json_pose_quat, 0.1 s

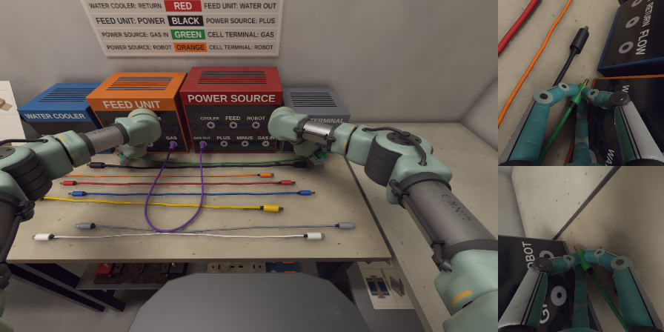R 659 -255 37, 24 -68 -70, -23 66 -72, 10, tips 0 -10 145, 14 6 146, -12 6 146. L 660 440 34, 30 64 -71, 29 64 71, 9, tips 0 9 144, 14 -5 146, -13 -5 146. Base. Head 0 45. Camera 109 1 527, 71 0 -71, 0 -100 0
{"right": {"position": [0.659, -0.255, 0.037], "rotation": [0.066, -0.154, 0.908, -0.383], "gripper": 0.010, "thumb": [0.000, -0.010, 0.145], "index": [0.014, 0.006, 0.146], "middle": [-0.012, 0.006, 0.146]}, "left": {"position": [0.660, 0.440, 0.034], "rotation": [0.082, 0.197, 0.903, 0.374], "gripper": 0.009, "thumb": [0.000, 0.009, 0.144], "index": [0.014, -0.005, 0.146], "middle": [-0.013, -0.005, 0.146]}, "base": [0.000, 0.000, 0.000], "head": [-0.001, 0.780]}

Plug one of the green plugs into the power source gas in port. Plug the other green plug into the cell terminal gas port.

{"right": {"position": [0.659, -0.255, 0.036], "gripper": 0.000, "thumb": [0.001, -0.010, 0.145], "index": [-0.001, 0.004, 0.139], "middle": [0.001, 0.004, 0.140]}, "left": {"position": [0.660, 0.439, 0.037], "rotation": [0.082, 0.196, 0.901, 0.378], "gripper": 0.000, "thumb": [0.000, 0.005, 0.142], "index": [0.001, -0.001, 0.141], "middle": [-0.001, -0.001, 0.140]}}
